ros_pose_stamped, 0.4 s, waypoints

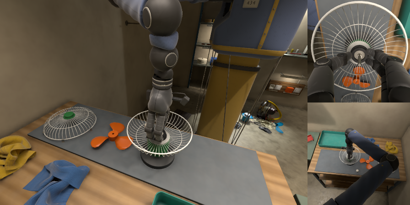R 772 -271 136, -1 1 -100, 100 5 -1, 39, tips 0 -31 177, 15 31 178, -15 30 178. Base. Camera 1147 -139 490, -79 -34 -51, -41 91 4
pose: {position: {x: 0.7722, y: -0.2711, z: 0.1359}, orientation: {x: -0.689, y: -0.725, z: 0.001, w: 0.007}}
gripper: {position: 0.0389}
thumb: {thumb_x: 0.0000, thumb_y: -0.0309, thumb_z: 0.1766}
index: {index_x: 0.0152, index_y: 0.0305, index_z: 0.1783}
middle: {middle_x: -0.0152, middle_y: 0.0304, middle_z: 0.1780}
base: {forward: 0.0000, left: 0.0000, turn_left: 0.000}

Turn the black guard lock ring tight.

pose: {position: {x: 0.7736, y: -0.2695, z: 0.1360}, orientation: {x: -0.831, y: -0.557, z: 0.003, w: 0.006}}
gripper: {position: 0.0261}
thumb: {thumb_x: 0.0000, thumb_y: -0.0313, thumb_z: 0.1767}
index: {index_x: 0.0152, index_y: 0.0307, index_z: 0.1781}
middle: {middle_x: -0.0152, middle_y: 0.0308, middle_z: 0.1780}
base: {forward: -0.0001, left: 0.0007, turn_left: -0.001}
